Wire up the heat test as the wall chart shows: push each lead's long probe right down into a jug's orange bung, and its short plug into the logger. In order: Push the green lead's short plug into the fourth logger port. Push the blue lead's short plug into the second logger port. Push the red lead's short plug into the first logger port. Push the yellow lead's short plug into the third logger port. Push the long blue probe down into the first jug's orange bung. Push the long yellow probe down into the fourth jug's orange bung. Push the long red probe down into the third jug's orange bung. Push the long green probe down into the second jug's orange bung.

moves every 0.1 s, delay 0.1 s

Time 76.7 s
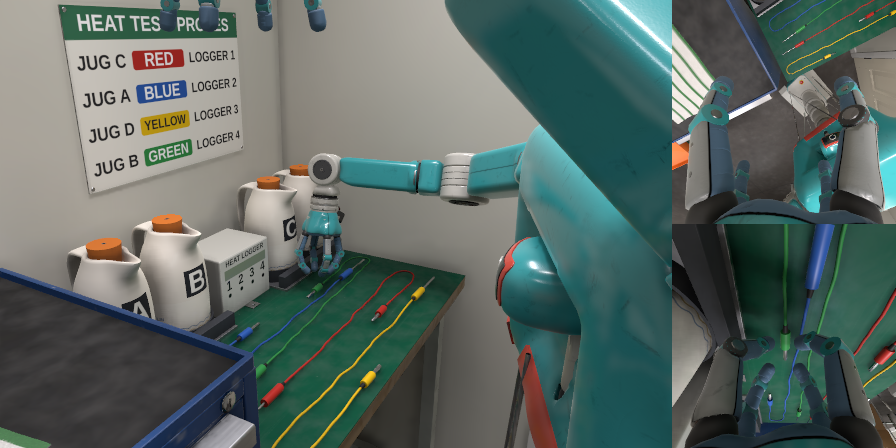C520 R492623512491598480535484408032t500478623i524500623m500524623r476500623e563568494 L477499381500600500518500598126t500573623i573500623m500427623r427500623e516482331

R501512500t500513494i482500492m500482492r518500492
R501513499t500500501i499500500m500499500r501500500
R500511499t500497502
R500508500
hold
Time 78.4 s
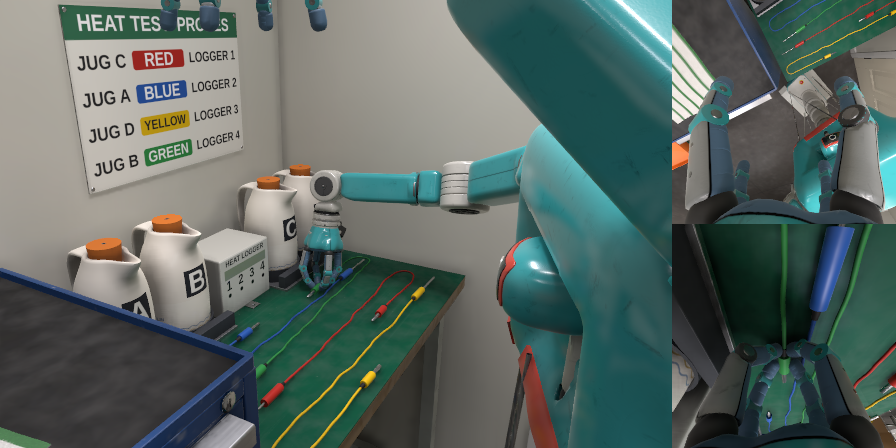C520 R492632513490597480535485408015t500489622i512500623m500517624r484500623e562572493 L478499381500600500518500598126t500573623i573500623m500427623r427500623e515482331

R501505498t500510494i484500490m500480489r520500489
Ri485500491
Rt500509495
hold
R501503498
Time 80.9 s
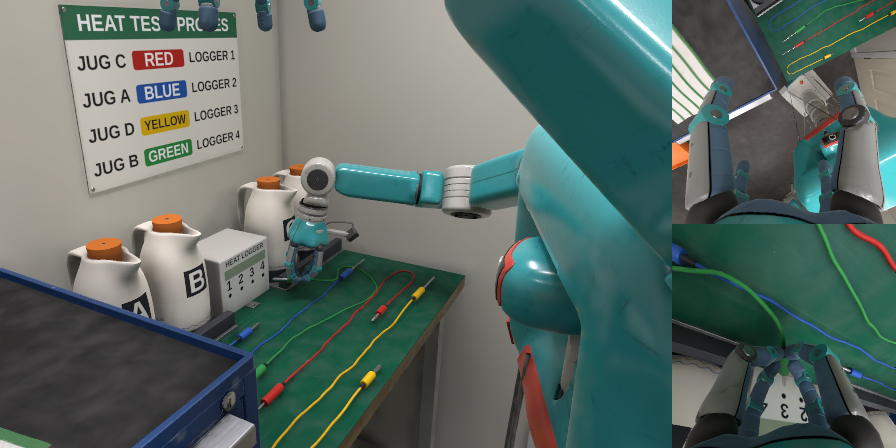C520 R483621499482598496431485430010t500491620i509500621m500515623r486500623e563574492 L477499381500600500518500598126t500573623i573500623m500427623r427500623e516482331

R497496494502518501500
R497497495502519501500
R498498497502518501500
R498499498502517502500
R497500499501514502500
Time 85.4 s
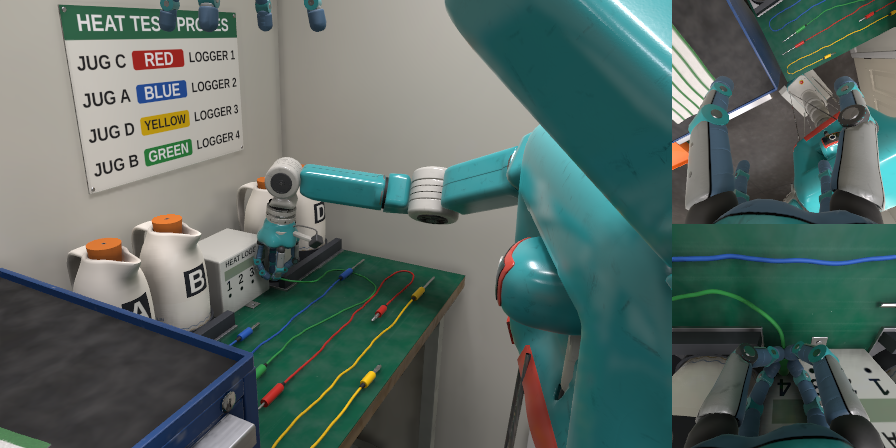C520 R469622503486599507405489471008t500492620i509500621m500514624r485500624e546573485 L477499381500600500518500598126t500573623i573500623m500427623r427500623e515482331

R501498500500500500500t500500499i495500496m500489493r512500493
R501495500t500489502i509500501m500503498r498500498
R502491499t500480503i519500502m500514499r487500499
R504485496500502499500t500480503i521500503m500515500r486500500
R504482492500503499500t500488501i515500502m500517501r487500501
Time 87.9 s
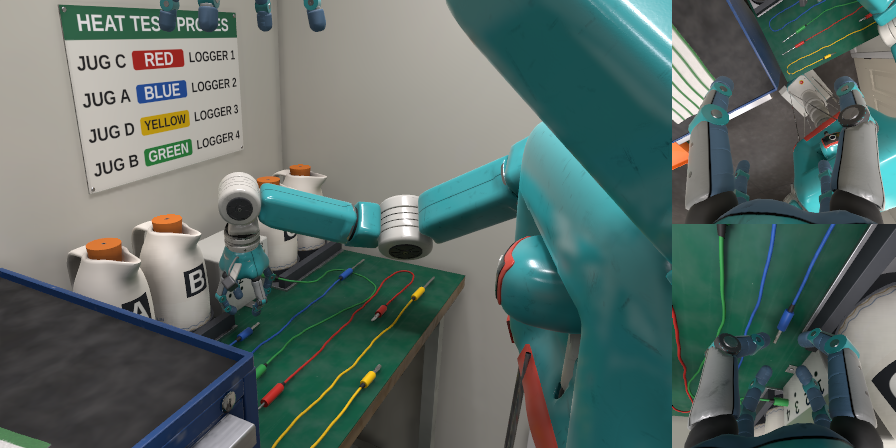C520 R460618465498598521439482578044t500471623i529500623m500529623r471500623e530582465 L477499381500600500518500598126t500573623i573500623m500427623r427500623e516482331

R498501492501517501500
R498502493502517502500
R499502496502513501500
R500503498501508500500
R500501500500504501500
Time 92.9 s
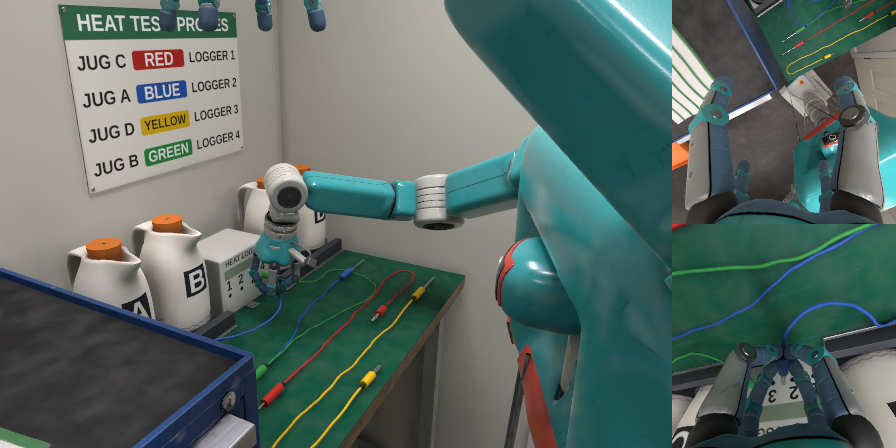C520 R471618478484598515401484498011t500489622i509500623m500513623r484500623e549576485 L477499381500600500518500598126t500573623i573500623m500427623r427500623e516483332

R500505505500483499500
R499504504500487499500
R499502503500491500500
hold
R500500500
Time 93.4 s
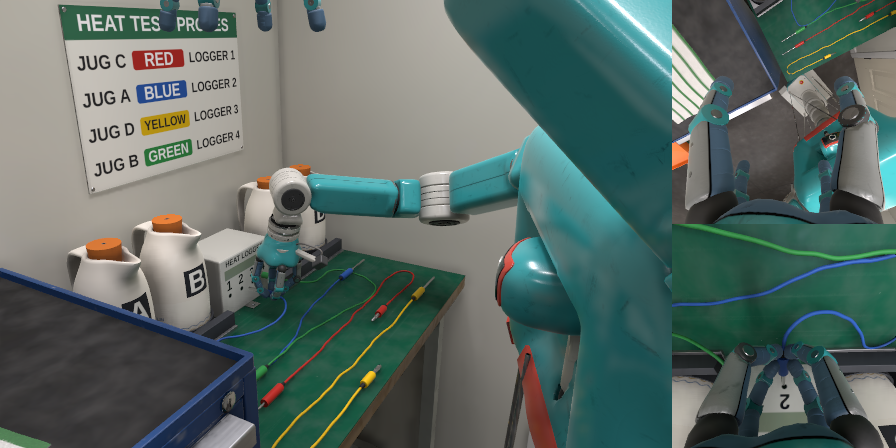C520 R470621481481598510405485471011t500489622i509500623m500513623r484500623e551575487 L477499381500600500518500598126t500573623i573500623m500427623r427500623e516483332

R500499499500500500500
hold
R500498500
R498498501
R495498502500499499500
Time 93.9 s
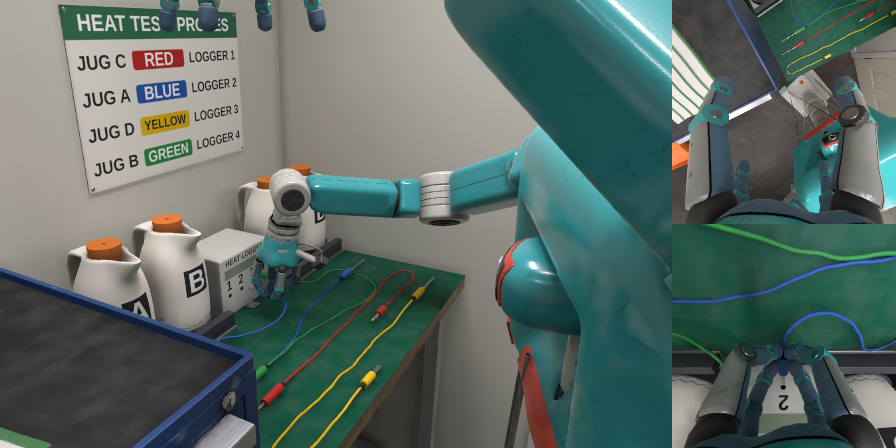C520 R470621481481598510406485470011t500489622i509500623m500513623r484500623e551575487 L477499381500600500518500598126t500573623i573500623m500427623r427500623e516483332

R495499503
R496500502
R496501502
R495501503
R494500504
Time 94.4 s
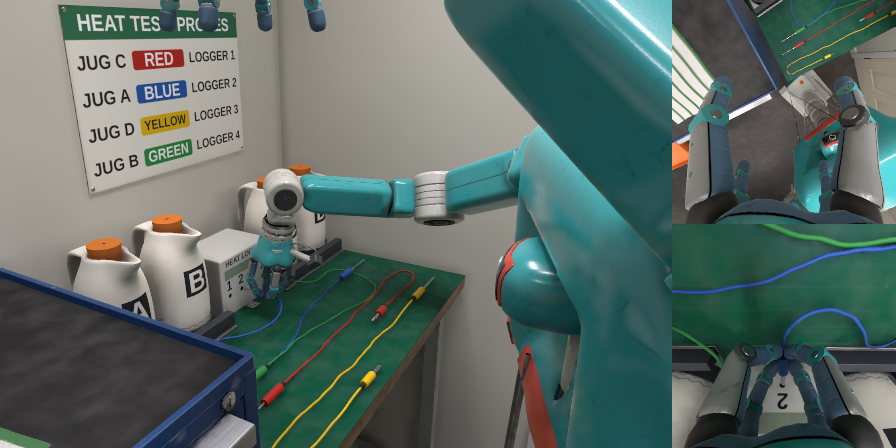C520 R467622483482598510406486470011t500489622i509500623m500513623r484500623e548575486 L477499381500600500518500598126t500573623i573500623m500427623r427500623e516483332

R494499503
R496499502
hold
hold
hold
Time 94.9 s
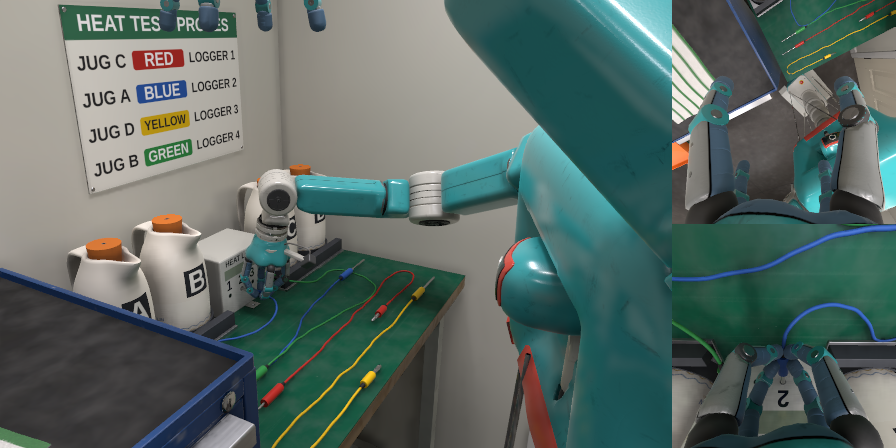C520 R465623484482598510406486470010t500490622i508500622m500513623r484500623e546574485 L477499381500600500518500598126t500573623i573500623m500427623r427500623e516483332

R497498501
R492497504
R490497505
R489497506
R488497506500500501500
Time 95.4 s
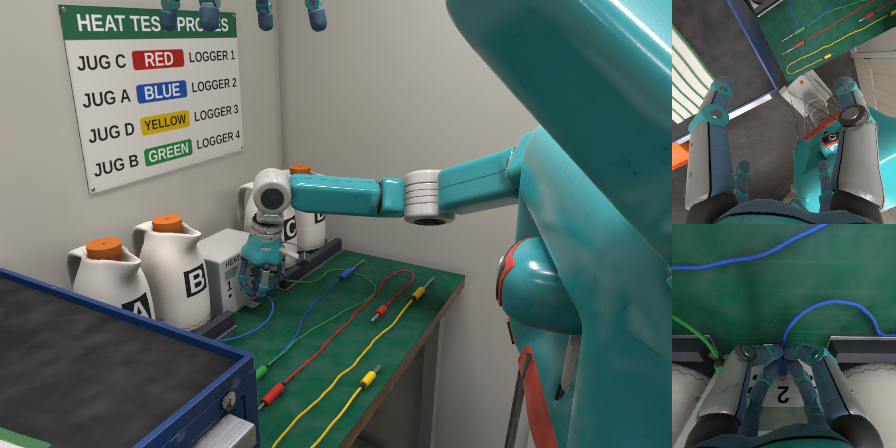C520 R462622486483598510406487470010t500490622i508500622m500513623r484500623e543574483 L478499381500600500518500598126t500573623i573500623m500427623r427500623e516483332

R486497507500500502500
R485497507501500504500
R489498505502500504500
hold
R491497504501499503500
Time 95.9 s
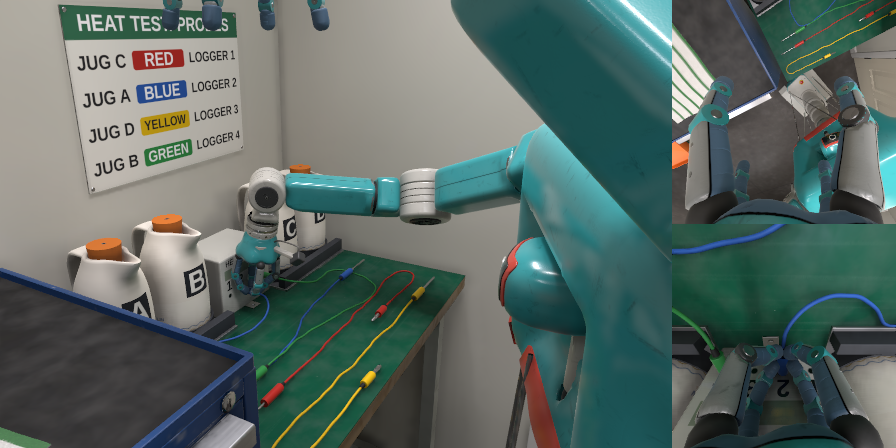C520 R460622487482598510406485470010t500490622i508500622m500513623r484500623e541573482 L478498380500600500518500598126t500573623i573500623m500427623r427500623e516483332

hold
hold
R495498502500499501500
R499498500499499499500
R501499499
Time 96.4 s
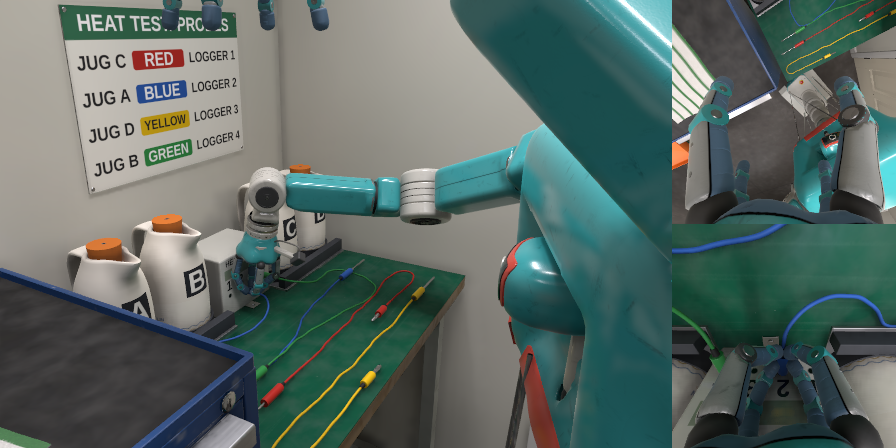C520 R460622487482598510406486470009t500490621i508500622m500513623r484500624e541573482 L478498381500600500518500598126t500573623i573500623m500427623r427500623e516483332

R502499498
hold
R502499498500500500500
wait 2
R501499499t500509495i486500491m500481489r520500489
R501498499500500500500t500503498i494500496m500489494r513500493
R501495499t500491500i509500500m500504498r499500497
R503491499t500482502i520500502m500515500r489500500
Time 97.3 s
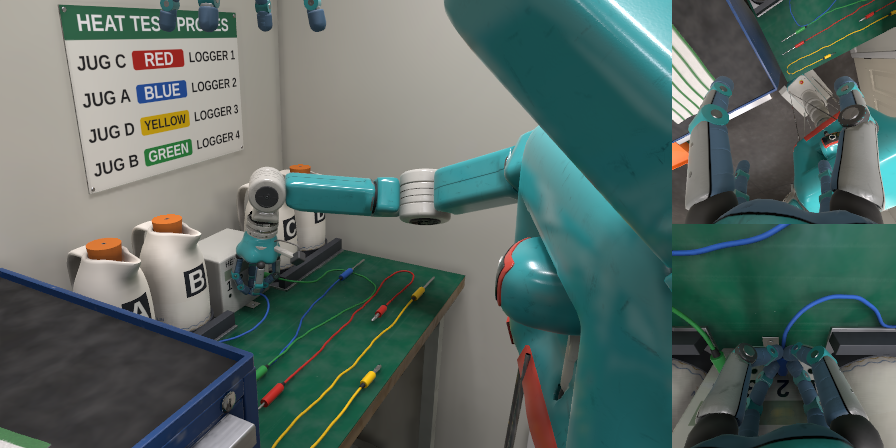C520 R460622487482598510406486470009t500490621i507500621m500513623r484500624e541573482 L477499381500600500518500598126t500573623i573500623m500427623r427500623e516483332

R507485497t500481502i522500502m500517500r487500500
R512482496500498499500t500488501m500514501r487500501
R517479495501494495500t500496500i508500500m500506500r494500500
R521477494502489492500i502500500m500502500
R520479494502486490500
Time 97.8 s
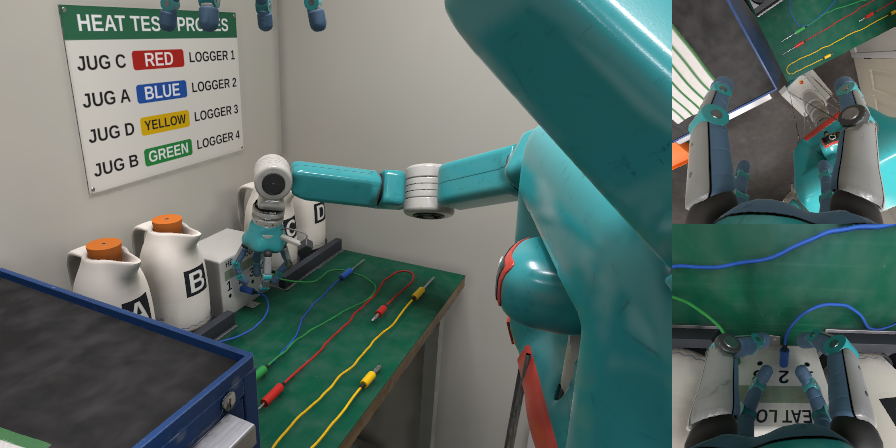C520 R465615485485598510406489466044t500471623i528500623m500528623r471500623e544570485 L477499381500600500518500598126t500573623i573500623m500427623r427500623e516483332

R518484495502485490500
R518488496502485490500
R519490497501485490500
R521490497501484490500e505485508
R523491497500484491500e508480511
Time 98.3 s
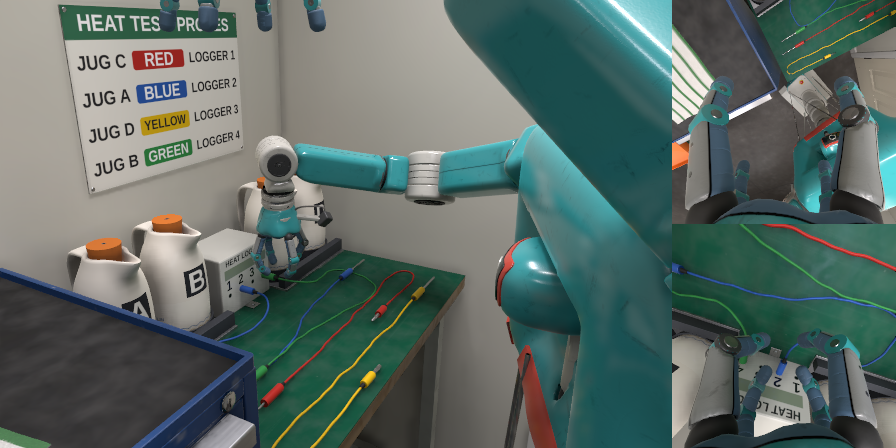C520 R475607483501599511419507442044t500471623i529500623m500529623r471500623e545565488 L477499381500600500518500598126t500573623i573500623m500427623r427500623e516483332

R526493498500484493500e514479513
R530495498499483494500e519483513
R533498499498483496500e527488514
R535502501497483499500
R536505503496482501500
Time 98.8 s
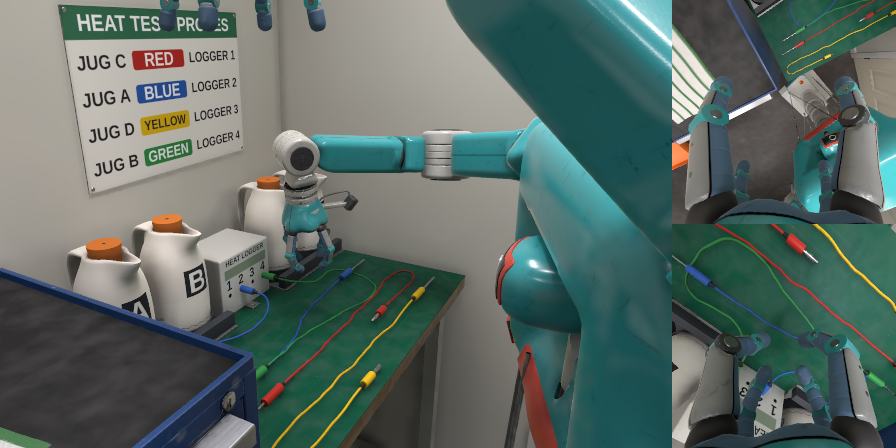C520 R490604481510599512443515419044t500471623i528500623m500529623r471500623e554555495 L477499381500600500518500598126t500573623i573500623m500427623r427500623e516482331

R536507504495483503500
R534509504495484504500
R531511505494484505500e543486507
R528511506494484505500e538485504
R525511506494484505500
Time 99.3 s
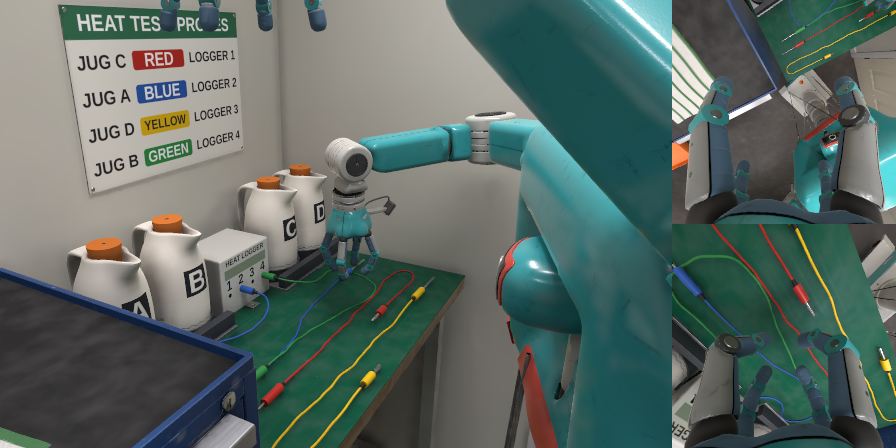C520 R509609483501600505471505404044t500471623i528500623m500529623r471500623e577548501 L477499381500600500518500598126t500573623i573500623m500427623r427500623e516482331

R522511506493483505500
R520511506493483505500
R518510505494484504500
R515509505494484504500
R512509505494484505500
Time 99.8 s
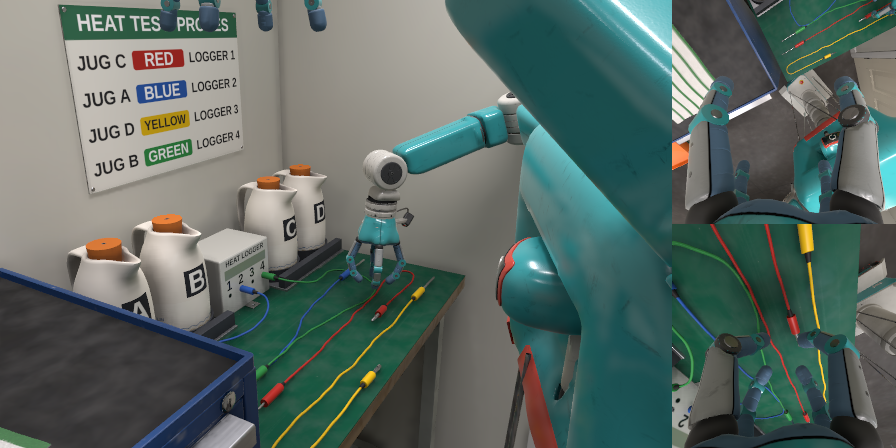C520 R520616486493599492503492400044t500471623i528500623m500529623r471500623e591537501 L478499381500600500518500598126t500573623i573500623m500427623r427500623e516482332

R510509504494484505500
R506507503495488503500
R504505501497492502500
R502503500499496501500
hold
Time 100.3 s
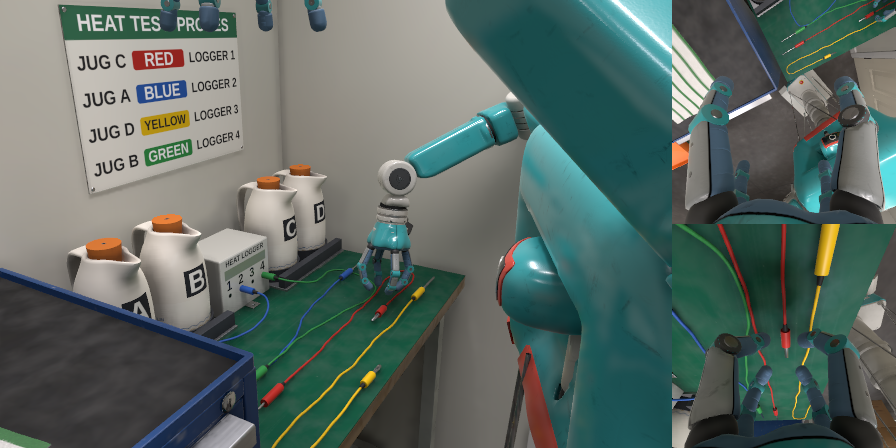C520 R524620488489598481528484405044t500471623i528500623m500529623r471500623e594535501 L477499381500600500518500598126t500573623i573500623m500427623r427500623e515482332

hold
R501507500500498500500t500504500i497500500m500497500r504500500
R502516499500496500500t500505500i496500500m500496500r505500500
R502520499500497500500
R501520500500498500500t500505500i496500500m500496500r505500500
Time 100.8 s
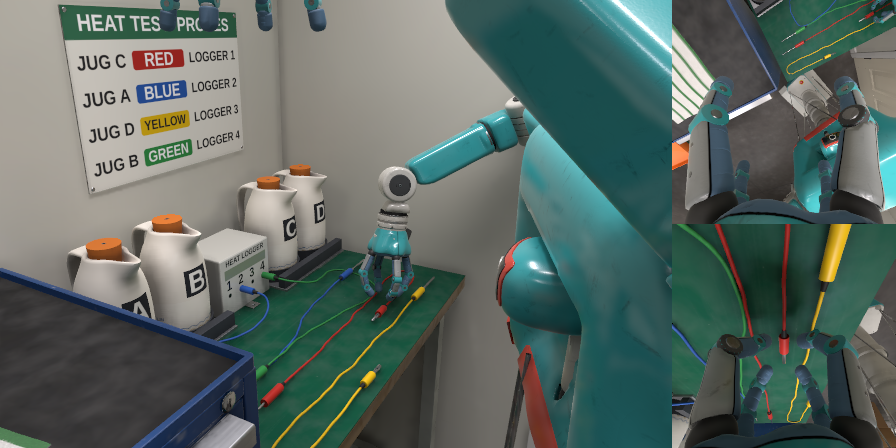C520 R525625487490597480532484406039t500474623i527500623m500527623r473500623e594540501 L477499381500600500518500598126t500573623i573500623m500427623r427500623e516482331

R501515500t500505500i496500500m500496500r505500500
R501510500i496500500m500496500r505500500
R501505499t500504500i496500500m500496500r505500500
R502505498t500503501i497500501m500496500r505500500
R502505499t500503501i497500501m500496500r505500500
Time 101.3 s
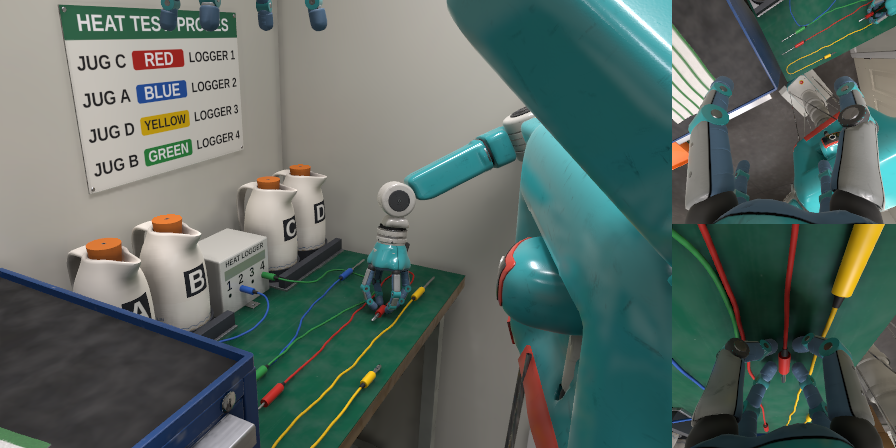C520 R525631488490598480533485407026t500482622i520500622m500522623r480500623e594546501 L478499380500600500518500598126t500573623i573500623m500427623r427500623e516482331

Rt500502501i498500501m500496500r505500500
Rt500502501i498500501m500496500r505500500
Rt500502501i498500501m500496500r505500500
R501504498t500502501i498500501m500501500r500500499
Rt500502501i500500501m500501500r500500499
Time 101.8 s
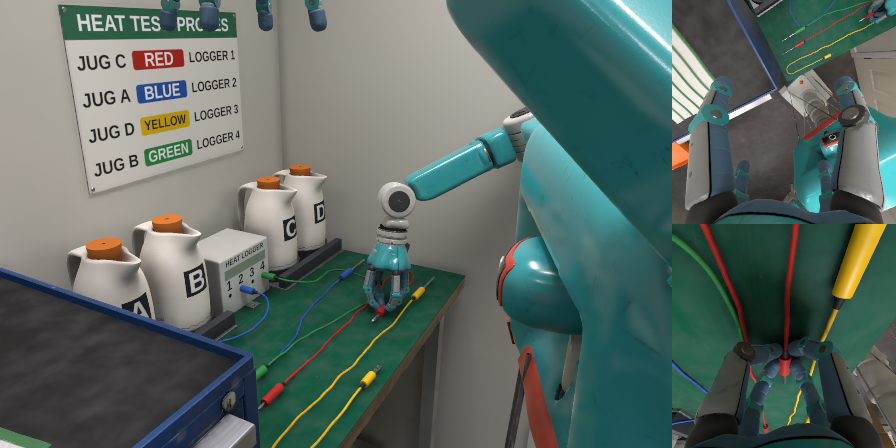C520 R525632488490598480533485407015t500489622i515500622m500518623r485500624e594546501 L478499381500600500518500598126t500573623i573500623m500427623r427500623e515482331

Rt500499500m500496498r505500498
Rt500503498i493500497m500488495r513500495
Rt500507495i487500493m500482491r519500490
Rt500509495i485500492m500481490r520500489
R501501499
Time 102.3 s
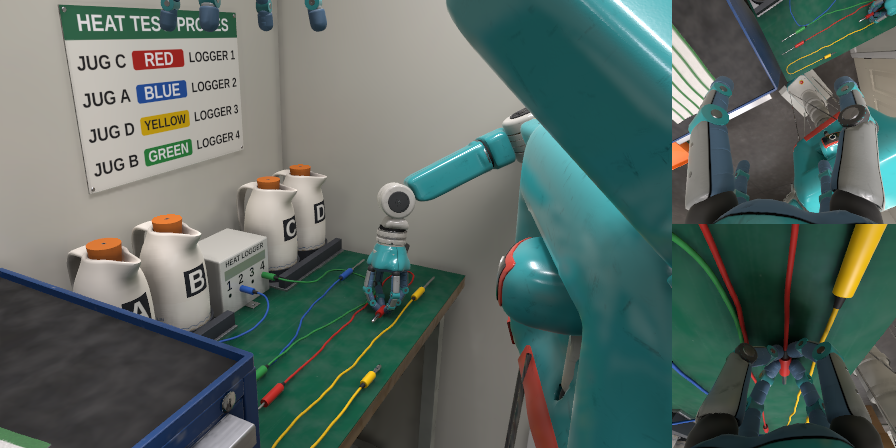C520 R525632488490598480533484407012t500491621i513500621m500516622r487500623e594547501 L478499381500600500518500598126t500573623i573500623m500427623r427500623e515482332

R498491499499501500500m500482491
R493480498499503499500
R484474497499508498500t500506497i489500495m500484493r517500492
R478475495498514497500t500504498i491500496m500487494r514500493
R477480495497517496500
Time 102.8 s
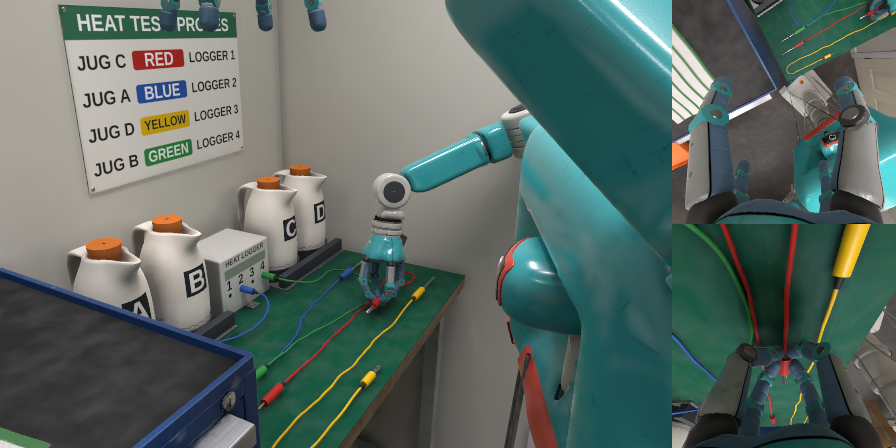C520 R521625487491597479527483405011t500491621i512500621m500516623r487500623e592545501 L478499381500600500518500598126t500573623i573500623m500427623r427500623e516482332

R478485495497518496500
R478487495498518496500
R476487494499518497500
R475488494499518497500
R475489493499518497500
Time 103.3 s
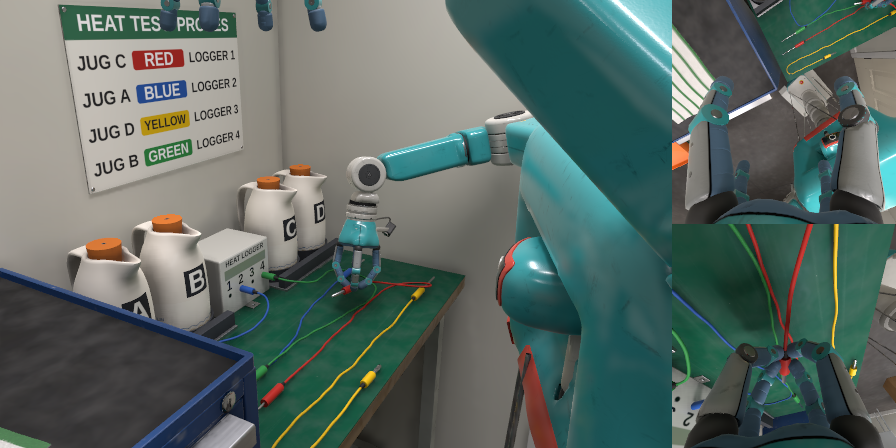C520 R508617484490597479493478403011t500491621i513500622m500516623r487500623e584550501 L477499381500600500518500598126t500573623i573500623m500427623r427500623e516482332

R474490492500518498500
R474491492501518499500
R474493492501518499500
R475495492501518500500
R475497491502518500500
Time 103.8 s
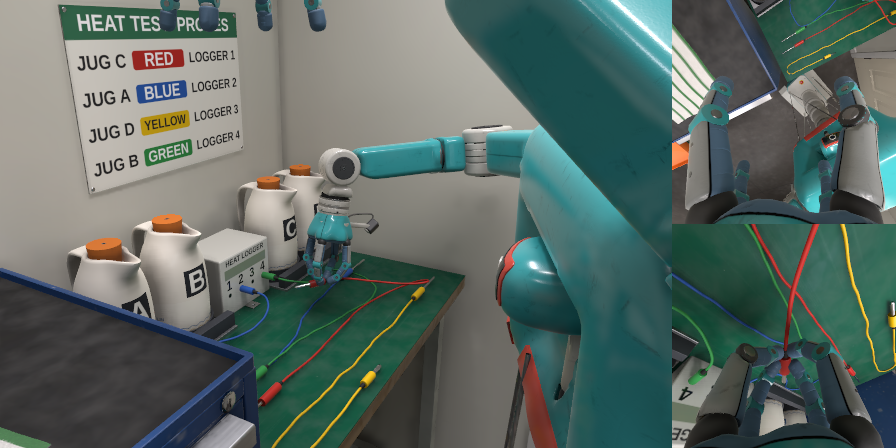C520 R493613480486598483460479411011t500491621i513500622m500516623r487500623e572555500 L477499381500600500518500598126t500573623i573500623m500427623r427500623e516482331

R475498491503519500500
R476501492503519501500
R477503492503518502500
R479505492503518502500
R480507493503518501500
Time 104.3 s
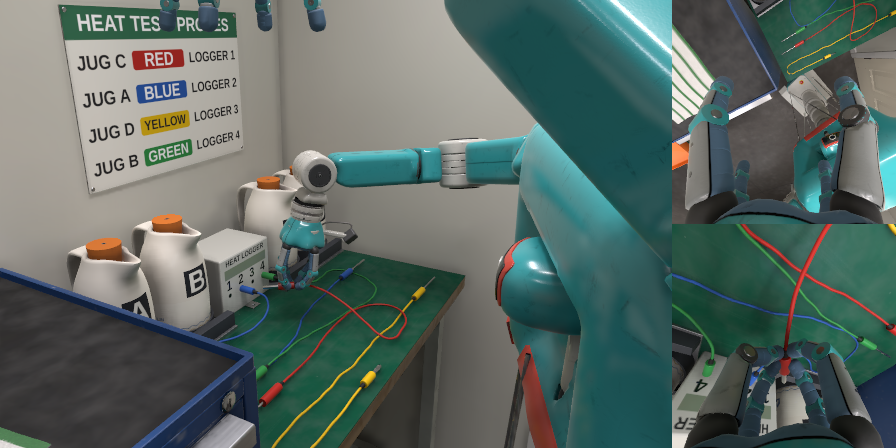C520 R480614476481598493432481429011t500491621i513500622m500516623r487500623e560561496 L477499381500600500518500598126t500573623i573500623m500427623r427500623e516482331

R482509494503518501500
R483510496503518501500
R485510497502518500500
R488509498502518500500
R491507499502514500500
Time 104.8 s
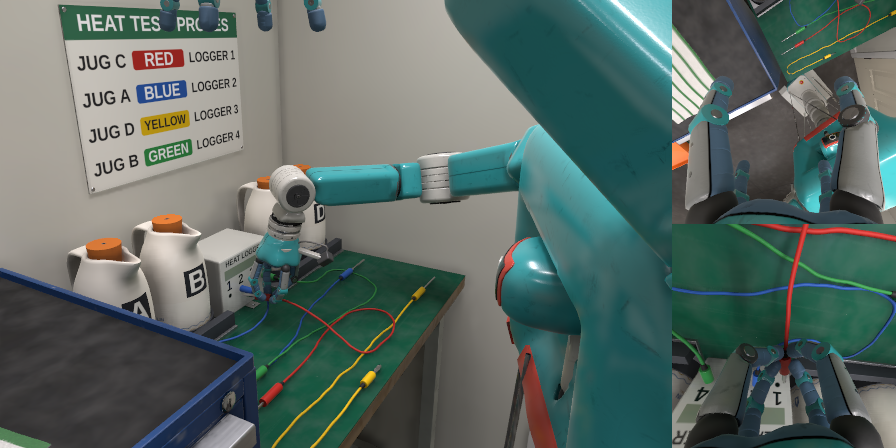C520 R469619474479598505412483455011t500491621i513500622m500516623r487500623e550567490 L477499381500600500518500598126t500573623i573500623m500427623r427500623e516482331

R494505500502509501500
R497502501
R500500501500501500500
hold
hold
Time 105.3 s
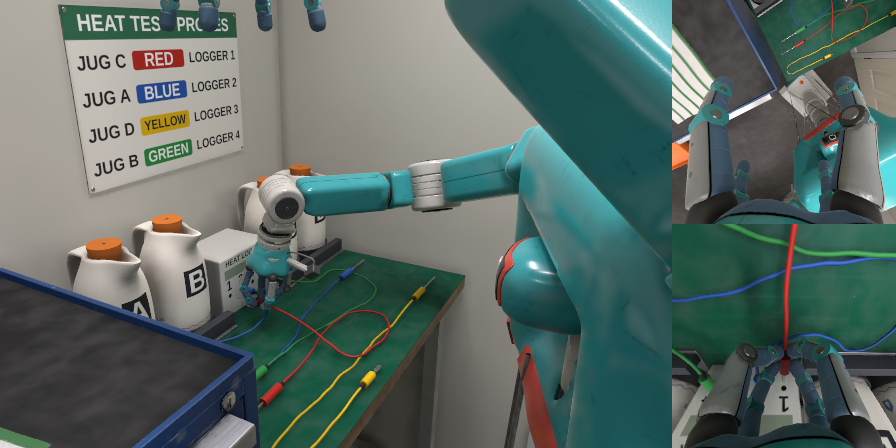C520 R466622474480597510406484469011t500491621i513500622m500516623r487500623e546569487 L477499381500600500518500598126t500573623i573500623m500427623r427500623e516482331

R498497501501500501500
R495496504
R494497504501501501500
R495499503
R495501503500500501500
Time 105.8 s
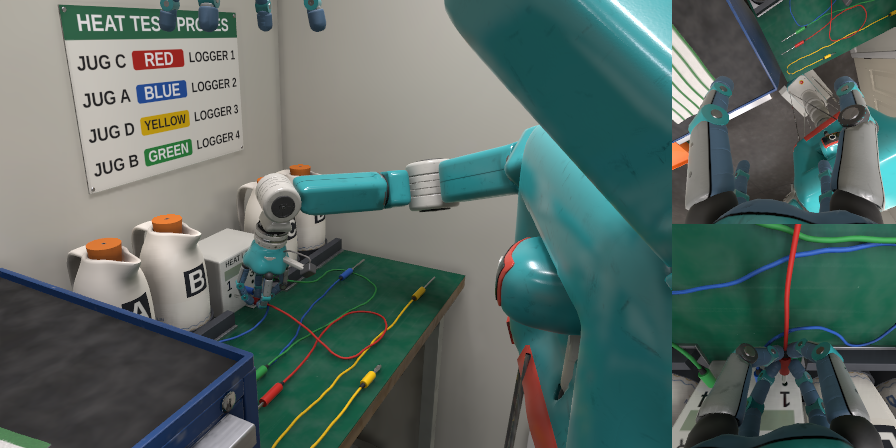C520 R464622475479597512406483470011t500491621i513500622m500516623r487500623e545569487 L477499381500600500518500598126t500573623i573500623m500427623r427500623e516482331

R495501503
R494500503
R494499503
R496498502
hold
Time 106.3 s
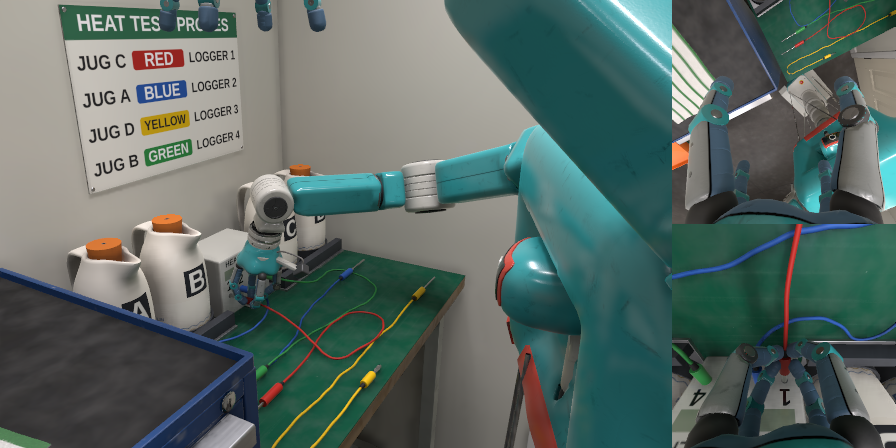C520 R461622477478597512406483469012t500491621i513500622m500516623r487500623e543569486 L477499381500600500518500598126t500573623i573500623m500427623r427500623e516482331

Rt500505497
R501499500
R500499501
R497498502
R493497504t500506497i490500495m500486493r515500492
R491498505t500507497i488500494m500484492r517500491
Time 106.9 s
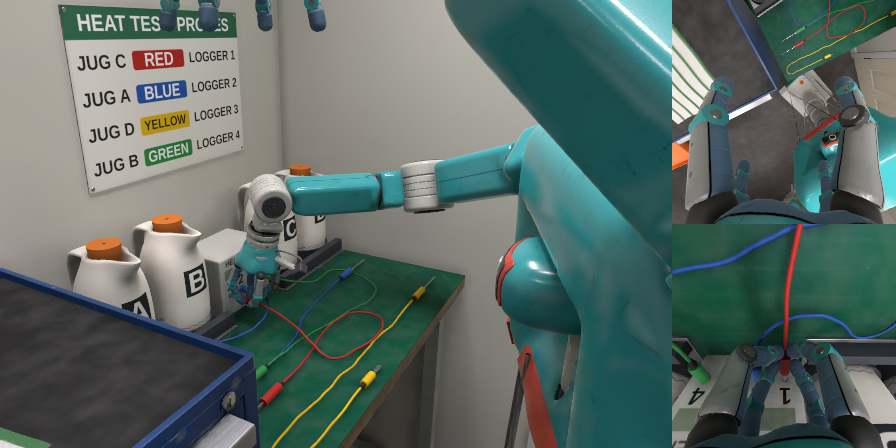C520 R460622477478597512406483469012t500491621i513500622m500516623r487500623e542569485 L477499381500600500518500598126t500573623i573500623m500427623r427500623e516482331

R489498506t500508496i486500493m500482491r519500490
R489498506t500509495i486500492m500481490r520500489
R487496508i485500492
R487497507
R491498505501500502500
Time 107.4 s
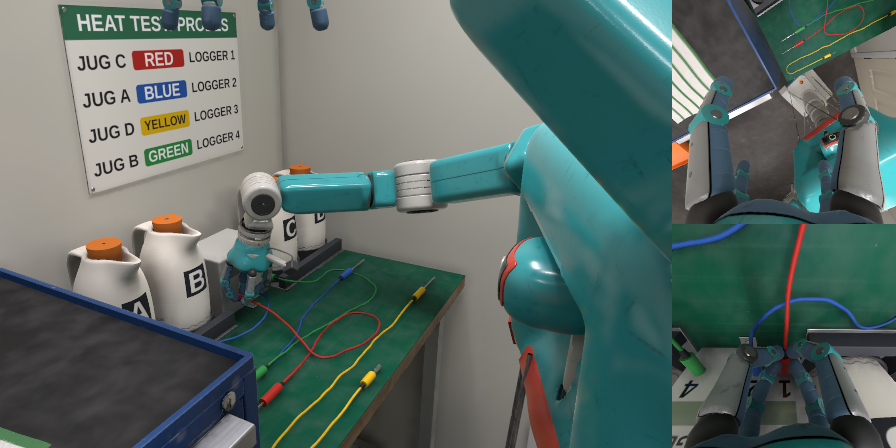C520 R456622480479597511406483469011t500491621i512500621m500516623r487500623e538568483 L478498381500600500518500598126t500573623i573500623m500427623r427500623e516482331

R492497505
hold
hold
hold
hold
R496497503
